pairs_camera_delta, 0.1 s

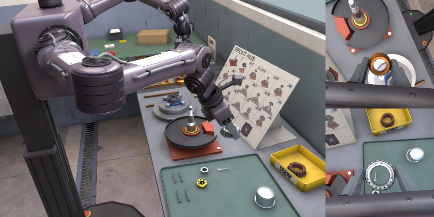R 211 62 887, 54 68 49, 18 48 -86, 60. L 74 -119 1181, -5 98 20, -94 -11 32, 42. Base. Camera 705, -7 -86 -50

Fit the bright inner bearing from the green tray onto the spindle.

R: position x=-25 y=-24 z=+39 rotation rx=+0.0 ry=-0.1 rz=+0.1 grip=-11 | L: position x=+0 y=+0 z=+0 rotation rx=+0.0 ry=+0.0 rz=-0.1 grip=-8 | base forward=+0 left=+0 turn_left=+0.0
